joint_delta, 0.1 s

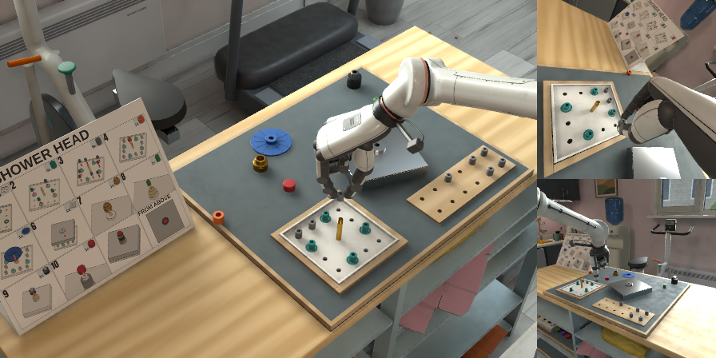R joints 0 3 109 20 55 -79, 590 108 937, -1 -2 -100, 70 71 -2, 0, tips 22 51 176, 23 81 178, 9 64 89, -14 60 80, -31 59 73. Torso joints 373. Base. Camera -118 938 2008, 54 -48 -69, -67 -75 0

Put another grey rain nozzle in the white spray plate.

R501502512520482489499t502510497i502489497m500499500r500500500l501500501
